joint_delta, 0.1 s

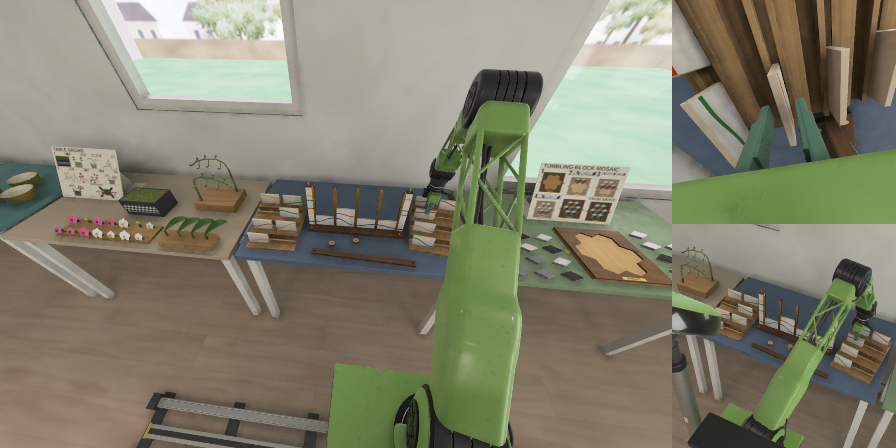R joints 10 52 92 0 36 -93, 927 -155 841, 0 0 -100, -99 13 0, 28. Torso joints 663. Base. Camera 21 204 1588, 71 8 -70, 11 -99 0

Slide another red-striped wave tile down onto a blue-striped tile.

R500500500500500503500 B500500500
